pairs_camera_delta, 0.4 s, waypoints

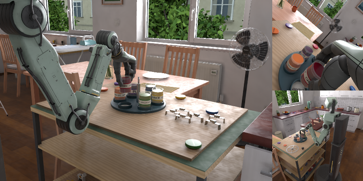R -53 -50 1281, 8 90 42, 51 -40 76, 50, tips 19 21 149, 31 89 150, 8 90 150, -13 51 67. Base. Camera 457, 1 -96 -27

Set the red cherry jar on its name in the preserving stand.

position x=-2 y=+43 z=+3 rotation rx=-0.6 ry=-0.1 rz=+0.3 grip=-14 thumb thumb_x=+1 thumb_y=+23 thumb_z=-4 index index_x=-1 index_y=-12 index_z=-2 middle middle_x=+0 middle_y=-11 middle_z=-3 ring ring_x=+0 ring_y=+0 ring_z=+0 | base forward=+0 left=+0 turn_left=+0.0
